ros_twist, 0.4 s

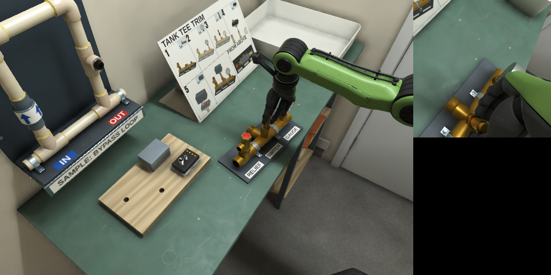R 594 -214 119, 10 52 -85, -14 -84 -53, 25, tips 15 28 123, 24 68 125, 6 70 125, -11 43 56. Base. Camera 446 410 773, 32 -56 -77, -87 -48 -1

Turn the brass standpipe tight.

twist: {linear: {x: 0.001, y: 0.000, z: -0.001}, angular: {x: -0.02, y: 0.04, z: 1.27}}
gripper: {position: 0.039}
thumb: {thumb_x: -0.001, thumb_y: -0.022, thumb_z: 0.005}
index: {index_x: 0.000, index_y: 0.015, index_z: 0.001}
middle: {middle_x: 0.000, middle_y: 0.011, middle_z: -0.002}
ring: {ring_x: 0.002, ring_y: -0.007, ring_z: 0.020}
cmd_vel: {linear: {x: 0.000, y: 0.000}, angular: {z: 0.000}}
